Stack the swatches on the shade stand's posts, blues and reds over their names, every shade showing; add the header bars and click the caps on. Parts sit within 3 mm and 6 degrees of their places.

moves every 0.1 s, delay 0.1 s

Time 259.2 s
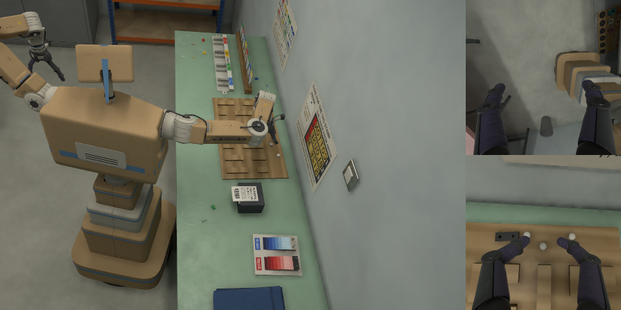C552 R612864565550586506512500401045t500469646i500531647e570797507 L338825588500600500599500484126t500575646i500426647e310740543

R495510541
R497517530501499500500
R499517515
R500514505
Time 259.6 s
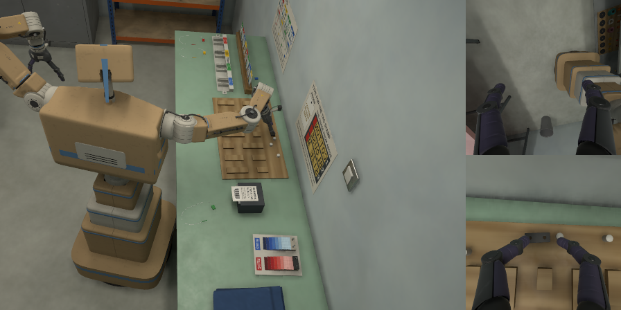C552 R610869582549587506512500401045t500469646i500531647e564799526 L338825589500600500599500484126t500575646i500426647e310740542

R500508500
hold
hold
hold
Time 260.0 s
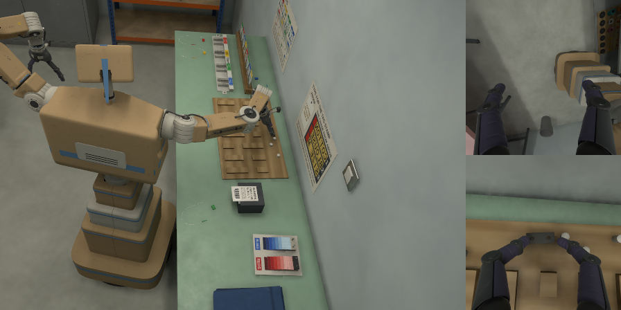C552 R610873583550587506512500401045t500469646i500531647e562801528 L338825588500600500599500484126t500575646i500426647e310741542

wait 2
R500498498
hold
R499499498
hold
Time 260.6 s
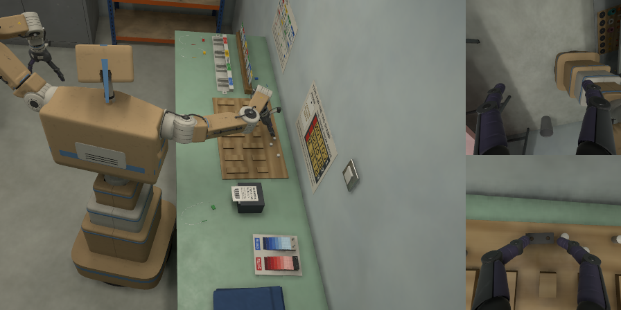C552 R611873583550586506512500401045t500469646i500531647e563801527 L338825588500600500599500484126t500575646i500426647e310740542

hold
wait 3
R499499501500497500500
R498500503500495500500
R498502502500495500500
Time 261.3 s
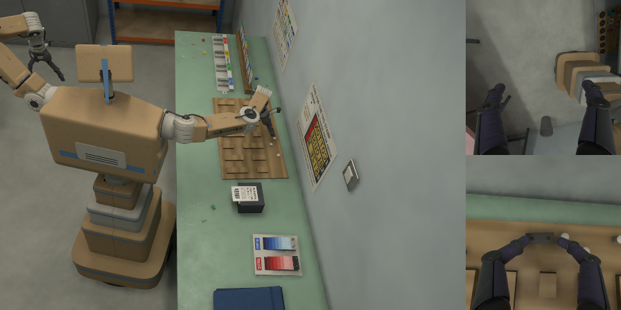C552 R610873583550586507514500401045t500469646i500531647e563801527 L338825588500600500599500484126t500575646i500426647e310740542

R498504501500496500500
R499504500
R499502499
hold
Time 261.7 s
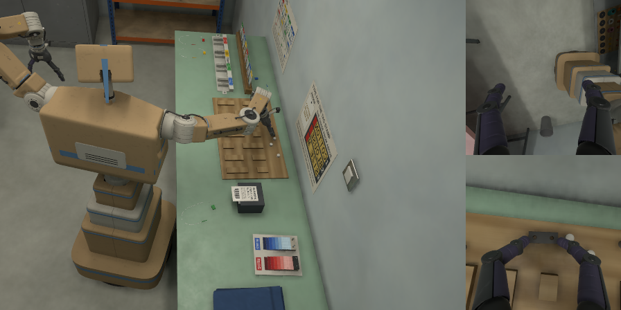C552 R610875584549587510519500402045t500469646i500531647e563802526 L338825588500600500599500484126t500575646i500426647e310740542

R499499499
hold
hold
Rt500505500i500495500
hold
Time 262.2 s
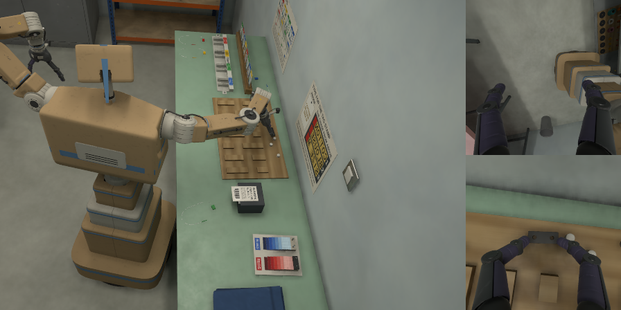C552 R610876584549587510519500402045t500469646i500531647e563802526 L338825588500600500599500484126t500575646i500426647e310740542

Rt500505500i500495500
Rt500505500i500495500
Rt500504499i500493498
Rt500515495i500477492
Rt500525490i500463483
Rt500528488i500460480
R499497499i500459480
R499490498
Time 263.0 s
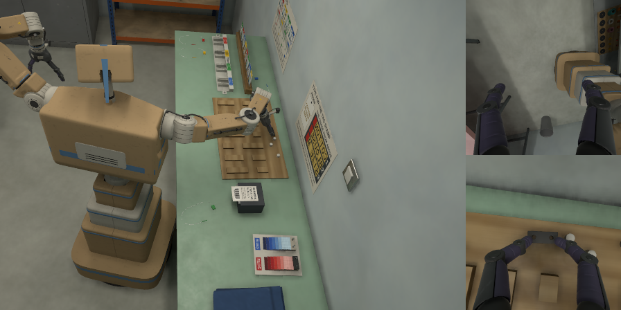C552 R610876584549587510520500402037t500473646i500527647e563802526 L338825588500600500599500484126t500575646i500426647e310740542

R500481496
R501475488500501500500t500528488
R502472477
R503479462500502500500
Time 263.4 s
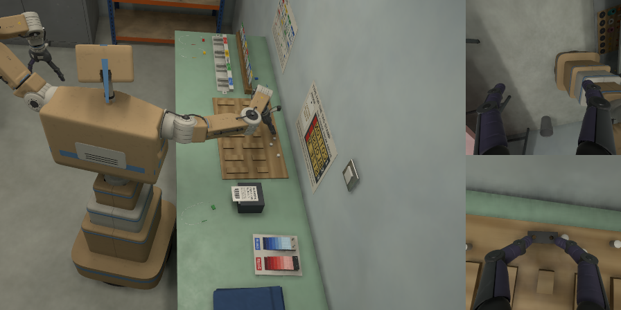C552 R610871583549587510519500402037t500473646i500527647e565799523 L338825588500600500599500484126t500575646i500426647e310740542

R505487450
R507493445499502500500
R506497444
R506499443500502501500
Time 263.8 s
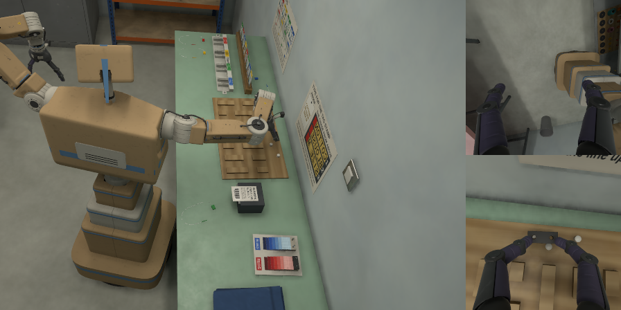C552 R612863563550586509517500401037t500474646i500527647e570795505 L338825588500600500599500484126t500575646i500426647e310740542

R506499443500502501500
R506499443500502501500
R506498445
R506498446500501500500
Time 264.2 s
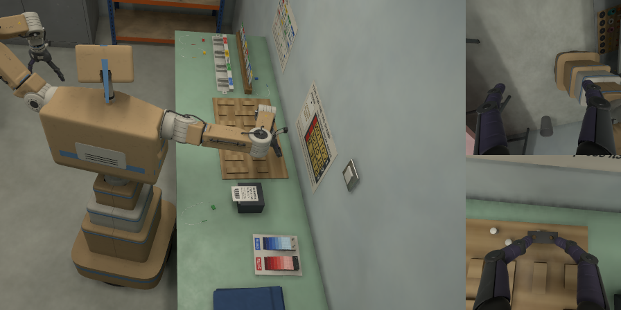C552 R613863538550586507514500401037t500474646i500527647e570785484 L338825588500600500599500484126t500575646i500426647e310740543

R506498445500502500500e488479462
R506498444500502501500e485482462
R506498444500502501500e482482463
R506498445e481484467
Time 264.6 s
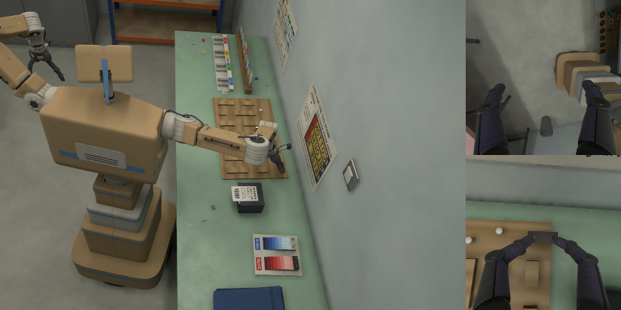C552 R615863515550586506512500401037t500474646i500527647e564775466 L338825588500600500599500484126t500575646i500426647e310740543

R506498445500501500500e480487469
R505498445500502500500e479489471
R506498444e479492473
R506498444500502500500e479494475
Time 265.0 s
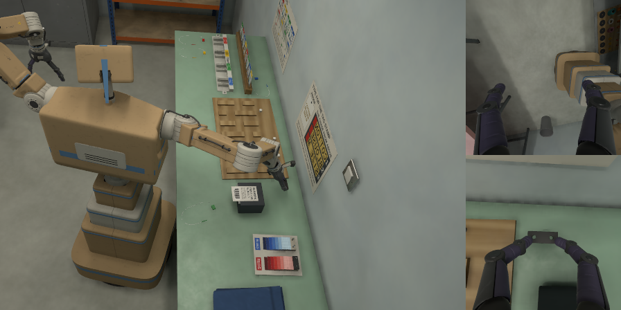C552 R617863491550586505509500400037t500474646i500527647e555769453 L338825588500600500599500484126t500575646i500426647e310740543

R506498445e481497479
R506499445500501500500e481500480
R506498446500502500500
R506498445e488497490
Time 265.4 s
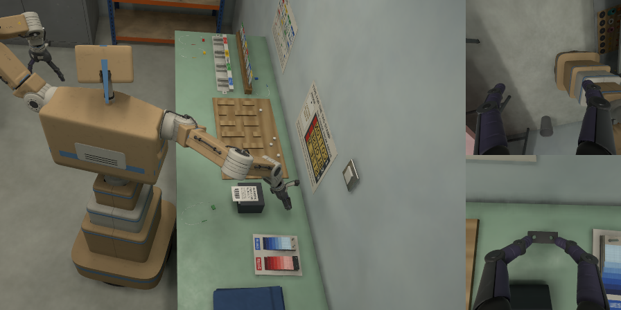C552 R619863467550587504507500400037t500474646i500527647e545767443 L338825588500600500599500484126t500575646i500426647e310740543

R506499445500502500500e494493497
R506499446e497496499
R506498448500502499500
R505499454
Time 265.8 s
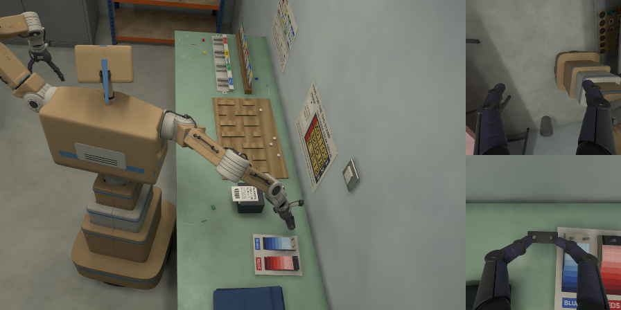C552 R620863443550587503505500400037t500474646i500527647e542766441 L338825588500600500599500484126t500575646i500426647e310740543

R503501463
R502503476499501500500
R501504485
hold
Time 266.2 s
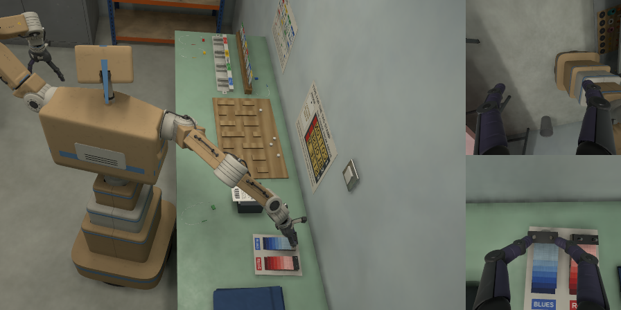C552 R622864427550587502503500400037t500474646i500527647e541771439 L338825588500600500599500484126t500575646i500426647e310740543

hold
hold
hold
hold
